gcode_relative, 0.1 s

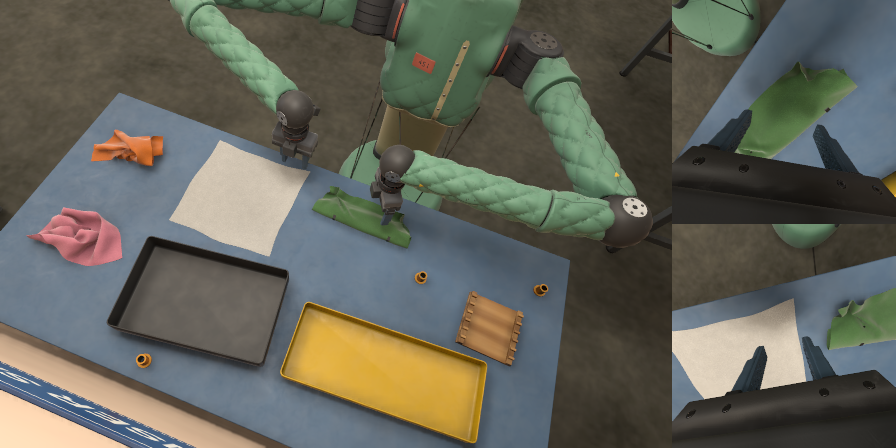R 565 -286 109, 0 0 -100, 0 100 0, 50. L 587 -15 75, 0 0 -100, 88 48 0, 86. Base. Camera 1199 -26 1089, -45 -8 -89, -35 93 9

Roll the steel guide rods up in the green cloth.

T1 G91 G1 X1.5 Y-5.5 Z1.2
T2 G91 G1 X3.9 Y-4.1 Z-0.2 A0.0 B0.2 C-3.3 S86.0
